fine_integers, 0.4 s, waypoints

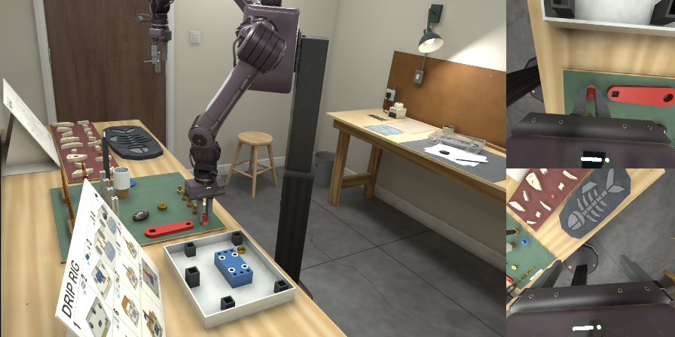R 504 -182 393, 0 0 -100, 0 -100 0, 110. L 168 419 37, 0 0 -100, 82 57 0, 15. Base. Camera -58 1468 655, 8 -92 -39, -99 -12 8
50433,-18214,39305,31407,-3,-40,11000,16764,41899,3660,-14539,-27826,32,1475,0,0,0

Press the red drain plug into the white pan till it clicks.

50435,-18204,39304,31419,-1,-43,11000,16639,41993,5182,-14538,-27825,36,0,-23,14,5
